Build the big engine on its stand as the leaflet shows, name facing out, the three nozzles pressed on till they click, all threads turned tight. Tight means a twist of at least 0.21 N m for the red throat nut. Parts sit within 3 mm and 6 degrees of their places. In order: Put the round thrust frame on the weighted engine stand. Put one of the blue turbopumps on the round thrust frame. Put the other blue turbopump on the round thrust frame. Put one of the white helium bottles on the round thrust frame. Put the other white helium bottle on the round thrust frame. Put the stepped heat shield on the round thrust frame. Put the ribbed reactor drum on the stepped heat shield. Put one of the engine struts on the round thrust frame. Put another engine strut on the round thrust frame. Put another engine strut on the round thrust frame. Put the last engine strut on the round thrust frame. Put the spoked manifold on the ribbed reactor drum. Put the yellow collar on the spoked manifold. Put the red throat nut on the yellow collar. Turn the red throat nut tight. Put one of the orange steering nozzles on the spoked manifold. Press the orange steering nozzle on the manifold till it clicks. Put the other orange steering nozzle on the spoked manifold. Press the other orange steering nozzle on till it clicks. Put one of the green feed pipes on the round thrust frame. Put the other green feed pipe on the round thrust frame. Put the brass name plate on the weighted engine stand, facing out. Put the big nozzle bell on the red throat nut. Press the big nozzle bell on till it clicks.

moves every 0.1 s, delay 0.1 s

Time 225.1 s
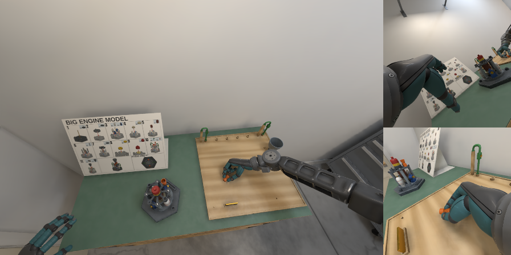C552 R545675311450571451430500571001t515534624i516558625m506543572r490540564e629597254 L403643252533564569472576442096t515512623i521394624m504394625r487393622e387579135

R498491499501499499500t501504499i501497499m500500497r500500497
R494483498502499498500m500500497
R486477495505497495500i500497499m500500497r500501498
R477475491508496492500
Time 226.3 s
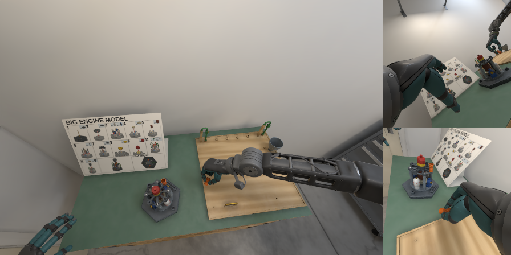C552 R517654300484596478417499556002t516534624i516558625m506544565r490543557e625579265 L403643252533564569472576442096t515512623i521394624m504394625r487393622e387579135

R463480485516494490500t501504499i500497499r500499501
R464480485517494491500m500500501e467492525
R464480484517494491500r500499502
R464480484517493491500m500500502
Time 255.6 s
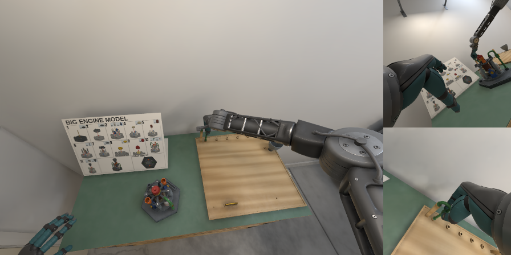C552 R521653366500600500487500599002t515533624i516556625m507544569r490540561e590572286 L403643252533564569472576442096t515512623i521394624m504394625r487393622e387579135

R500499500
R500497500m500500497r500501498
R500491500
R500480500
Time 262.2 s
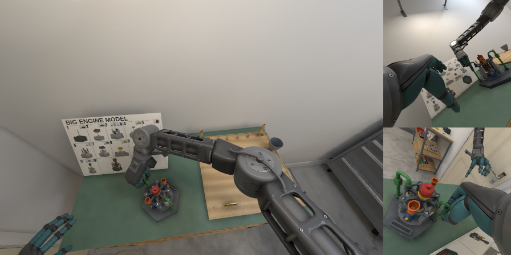C552 R452651297501600502445502416008t516529624i516560625m507545563r490543555e542588283 L403643252533564569472576442096t515512623i521394624m504394625r487393622e387579135

R505477499500496499500t499475500i499529500m500500505r500499505
R511468498500492499500m499500506r500499505
R518465497499488499500t500492500m499500506r500499505
R524469496499484499500m500500505r500499504e510484506
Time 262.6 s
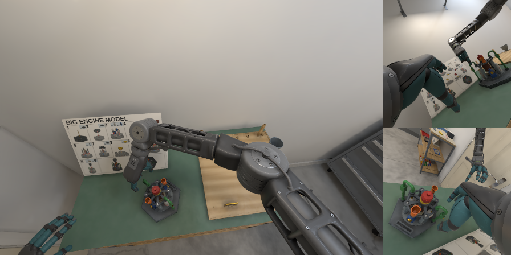C552 R455641297501600502451502413048t515504624i515590626m506544570r490542562e543585285 L403643252533564569472576442096t515512623i521394624m504394625r487393622e387579135

R526478495499481498500m500500503r500499503e509486504
R527486495499480498500m500500502e509490503
R527495495499480498500e509496502
R528499495499481498500e508498503
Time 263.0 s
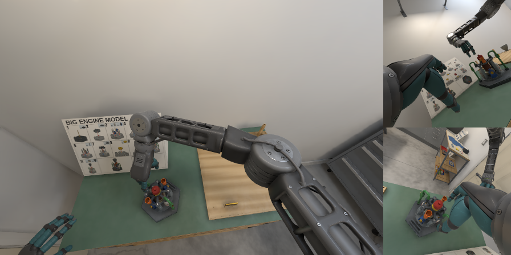C552 R465633295503600502476502403049t515503624i515591625m506544574r490540566e548580287 L403643252533564569472576442096t515512623i521394624m504394625r487393622e387579135

R528505495499481497500e508500502
R528508495499480497500e510501501
R527510495500480498500e509501502
R527511494500480498500
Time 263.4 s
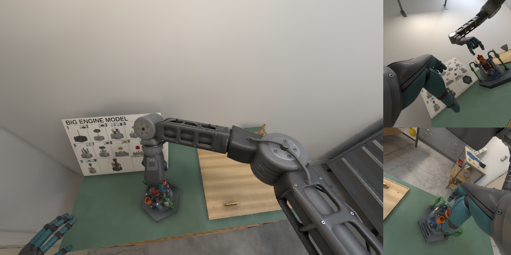C552 R477635293505600502503502400049t515503624i515591625m506544574r490540566e552579288 L403643252533564569472576442096t515512623i521394624m504394625r487393622e387579135

R528512495500481498500
R528513494500481498500
R528513495500481497500
R527513494500480497500
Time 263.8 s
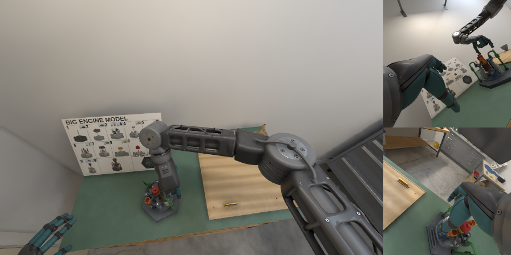C552 R488640291506600504530502405049t515503624i515591625m506544574r490540566e557580288 L403643252533564569472576442096t515512623i521394624m504394625r487393622e387579134

R527512495500480498500e514497501
R528513495501480498500e512489502
R528512495501481498500e512485502
R527513494501481498500e514491501
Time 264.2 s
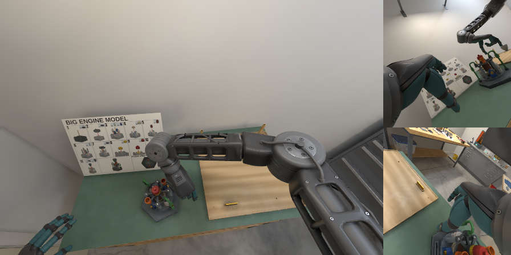C552 R499645289508599507555502416049t515503624i515591625m506544574r490540566e562579289 L403643252533564569472576442096t515512623i521394624m504394625r487393622e387579135

R528513494501480499500e514491501
R528513494501480498500e510484501
R528512495501481498500e511483501
R528512495501481498500
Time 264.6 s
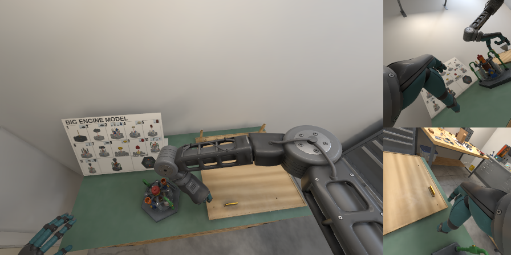C552 R510650287507599511576502435049t515503624i515591625m506544574r490540566e567574289 L403643252533564569472576442096t515512623i521394624m504394625r487393622e387579135

R528513495501481499500
R528512494501480499500
R528513494501480499500
R528513494502480499500
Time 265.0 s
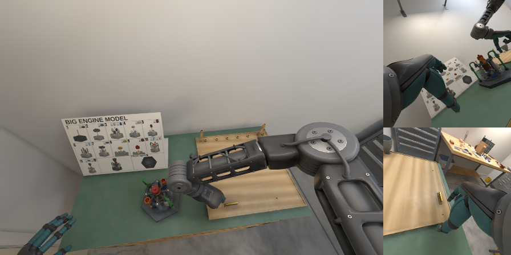C552 R521655285505599515591502458049t515503624i515591625m506544574r490540566e573571289 L403643252533565569472576442096t515512623i521394624m504394625r487393622e387579134

R528513495502481499500
R528512495502481499500e517492498
R529513495502481499500
R528513495502481499500
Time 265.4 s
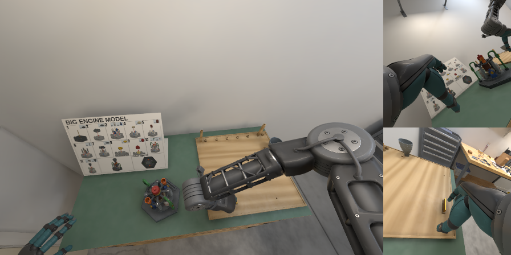C552 R533660283502598518599501484049t515503624i515591625m506544574r490540566e581570288 L403643252533564569472576442096t515512623i521394624m504394625r487393622e387579135

R527514495501482499500
R524512495501483500500
R517511497501488500500e512501497
R510508498501493500500e511508497
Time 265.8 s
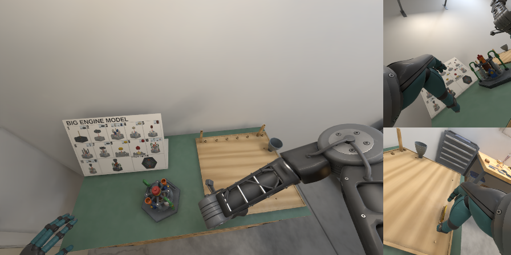C552 R542669282497598520600501509049t515503624i515591625m506544574r490540566e586571288 L403646254533564569472576442096t515512623i521394624m504394625r487393622e385582136

R504505499e506508498
R501502499500499500500
R500500500
hold
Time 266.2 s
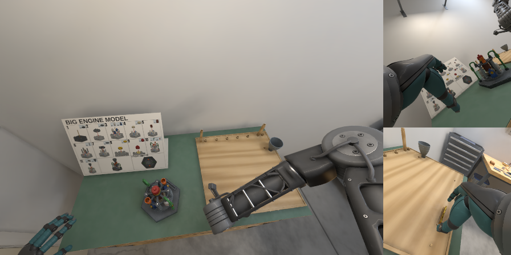C552 R545667281497598521599501513049t515503624i515591625m506544574r490540566e590570286 L403643252533564569472576442096t515512623i521394624m504394625r487393622e387579135

hold
R500507501500500499500t500505500i500495500
R499513502
R499514501t500505500i500495500
R500509500t500504500i500495500
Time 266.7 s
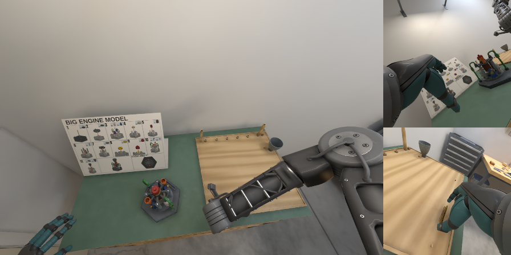C552 R544670281497598521599500513044t515506624i515587625m506544574r490540566e589572287 L403643252533564569472576442096t515512623i521394624m504394625r487393622e387579135

R500505500t500504500i500495500
R500502500t500504500i500495500
Rt500504500i500495500
Rt500503500i500495500
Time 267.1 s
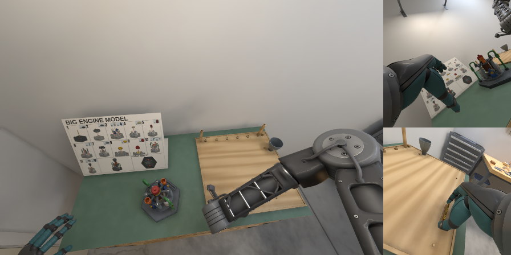C552 R544673281497598521599500513036t515511624i515581625m506544574r490540566e588574287 L403643252533564569472576442096t515512623i521394624m504394625r487393622e387579135

Rt500503500i500495500
Rt500504500i500500499
R500499500t500503500i500497500
Rt501507499i501492499m500500498r500500498
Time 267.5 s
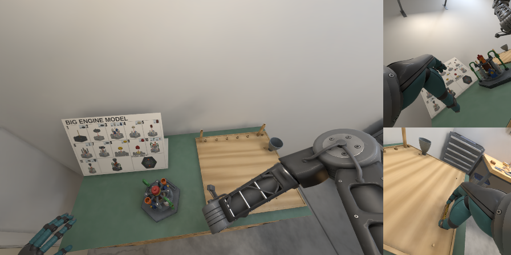C552 R544673281497598521599500513032t515514624i515579625m506544574r490540566e588574287 L403643252533564569472576442096t515512623i521394624m504394625r487393622e387579135

R500497500t500510499i501487499m500500497r500500497
R500496500m500500497r500500497
R499491500500502500500t500512499i501487498m500500497r500500497
R497485501500504500500t501512499m500500497r500500497
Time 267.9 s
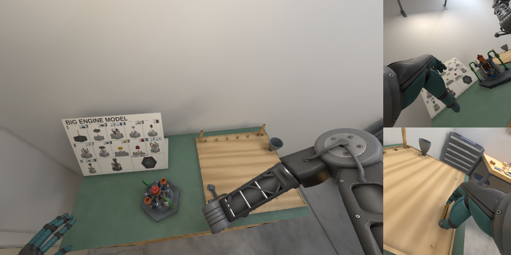C552 R545671281498598521599500513031t515514624i515576625m506544571r490540563e588573287 L403643252533564569472576442096t515512623i521394624m504394625r487393622e387579135

R494482502500508500500m500500497r500500497
R491485503500513500500
R489490503500518500500m500500497r500501497
R487493503500520500500
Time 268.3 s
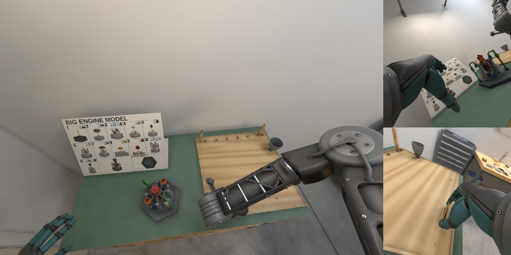C552 R543666282500598521600500502031t515514624i515576625m506544568r490540559e588571287 L403643252533564569472576442096t515512623i521394624m504394625r487393622e387579135

R487493504500520500500m500500497r500501498
R486493504500520500500
R487494504500520500500m500501498r500501499
R487494504500520500500
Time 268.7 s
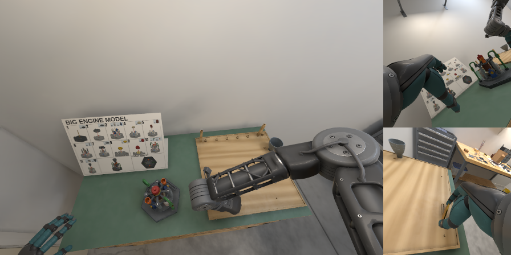C552 R537662283506598520596500471031t515514624i515576625m506544564r490542557e585573287 L403643252533564569472576442096t515512623i521394624m504394625r487393622e387579135

R487494504500520500500
R487494504500520500500
R487494504500520500500e494503501
R487494504500520500500e495501501
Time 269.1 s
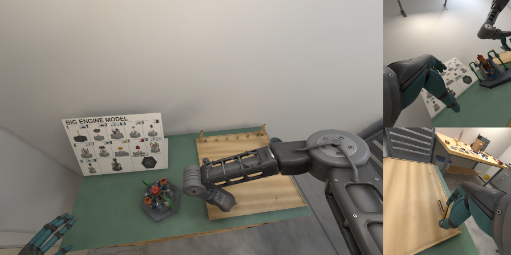C552 R532660285512598517584500445031t515514624i515576625m506545564r490542556e583576288 L403643252533564569472576442096t515512623i521394624m504394625r487393622e387579135

R487494504500520500500e495500501
R488494504500520500500
R488493505501520500500
R487494505501520500500
